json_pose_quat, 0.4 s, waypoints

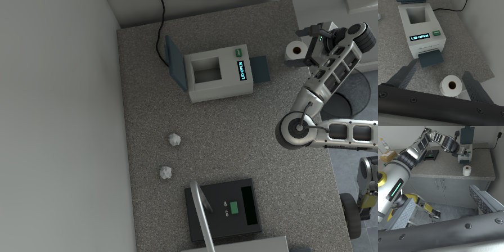R 376 -85 1306, -29 83 -48, 94 34 2, 110. L 382 444 1089, 35 64 -69, 87 -50 -2, 92. Camera -197 686 2277, 32 7 -95, -13 -98 -12
{"right": {"position": [0.376, -0.085, 1.306], "rotation": [0.413, -0.488, -0.708, -0.301], "gripper": 0.110}, "left": {"position": [0.382, 0.444, 1.089], "rotation": [0.207, -0.797, -0.455, -0.339], "gripper": 0.092}}

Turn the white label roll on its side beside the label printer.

{"left": {"position": [0.387, 0.377, 1.025], "rotation": [0.159, -0.838, -0.410, -0.324]}}
